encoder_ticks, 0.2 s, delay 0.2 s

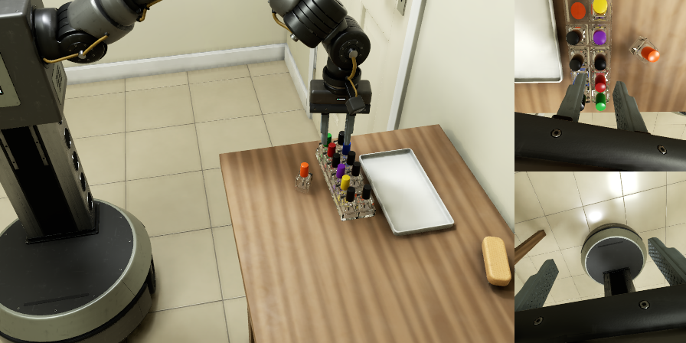R joints 143 -7 -129 87 -45 54 -172, 502 0 184, 0 0 -100, 0 -100 0, 110. L joints -18 128 -21 74 -52 46 77, 371 742 102, 6 -1 -100, -24 -97 -1, 34. Torso joints 559. Camera 1128 455 789, -70 12 -70, 18 98 -2
3670,1971,585,3039,1531,2664,87,110,1845,3505,1804,2890,1452,2576,2921,34,559

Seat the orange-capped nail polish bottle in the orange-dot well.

3670,1971,585,3039,1531,2664,87,110,1824,3546,1832,2981,1488,2554,2830,34,559
